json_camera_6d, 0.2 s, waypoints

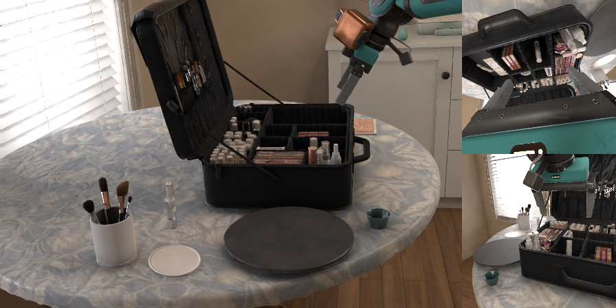R 253 -142 1418, -42 81 41, -19 37 -91, 110. Camera 625, -7 -93 -36
{"arm": {"position": [0.253, -0.142, 1.418], "rotation": [0.889, 0.458, -0.001, -0.190, 0.366, -0.911], "gripper": 0.110}}

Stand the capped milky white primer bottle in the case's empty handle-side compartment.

{"done": true}
